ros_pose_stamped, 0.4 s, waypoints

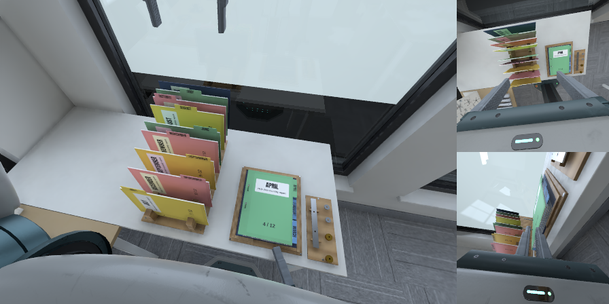R 267 -135 40, 91 42 -4, -3 -4 -100, 14. L 537 183 657, 0 0 -100, 0 -100 0, 128. Base. Head 12 54. Camera 123 15 819, 57 12 -81, 20 -98 0
right_pose: {position: {x: 0.2669, y: -0.1354, z: 0.0396}, orientation: {x: -0.613, y: 0.383, z: -0.380, w: 0.578}}
right_gripper: {position: 0.0139}
left_pose: {position: {x: 0.5375, y: 0.1826, z: 0.6569}, orientation: {x: 1.000, y: 0.001, z: -0.001, w: 0.000}}
left_gripper: {position: 0.1280}
base: {forward: 0.0000, left: 0.0000, turn_left: 0.000}
head: {pan: 0.202, tilt: 0.951}

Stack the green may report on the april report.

right_pose: {position: {x: 0.2665, y: -0.1137, z: 0.1005}, orientation: {x: -0.650, y: 0.264, z: -0.402, w: 0.588}}
left_pose: {position: {x: 0.5382, y: 0.1828, z: 0.6564}, orientation: {x: 1.000, y: 0.001, z: 0.000, w: 0.000}}
base: {forward: 0.0002, left: -0.0001, turn_left: 0.000}
